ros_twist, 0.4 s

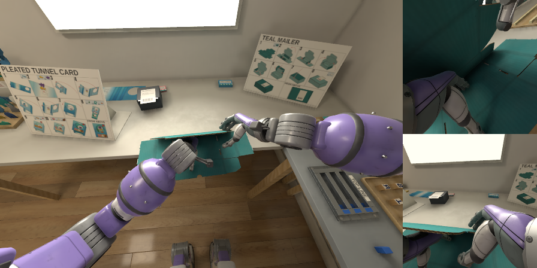R 426 -105 938, 2 57 -82, 100 -7 -2, 65, tips 15 6 124, 21 87 125, 4 87 125, -13 89 122. L 418 12 816, 0 0 -100, -99 14 0, 96, tips 15 12 123, 21 -106 124, 5 -108 125, -12 -107 122. Base. Camera 150 -5 1328, 59 -4 -80, -7 -100 0

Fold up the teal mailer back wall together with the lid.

right_twist: {linear: {x: -0.037, y: -0.003, z: -0.026}, angular: {x: 0.01, y: -0.04, z: 0.00}}
right_gripper: {position: 0.065}
right_thumb: {thumb_x: 0.000, thumb_y: 0.000, thumb_z: 0.000}
right_index: {index_x: 0.000, index_y: 0.000, index_z: 0.000}
right_middle: {middle_x: 0.000, middle_y: 0.000, middle_z: 0.000}
right_ring: {ring_x: 0.000, ring_y: -0.005, ring_z: 0.000}
left_twist: {linear: {x: 0.000, y: 0.000, z: 0.000}, angular: {x: 0.00, y: 0.00, z: 0.00}}
left_gripper: {position: 0.089}
left_thumb: {thumb_x: 0.000, thumb_y: 0.000, thumb_z: 0.000}
left_index: {index_x: 0.000, index_y: 0.000, index_z: 0.000}
left_middle: {middle_x: 0.000, middle_y: 0.003, middle_z: 0.002}
left_ring: {ring_x: 0.000, ring_y: 0.000, ring_z: 0.000}
cmd_vel: {linear: {x: 0.000, y: 0.000}, angular: {z: 0.000}}
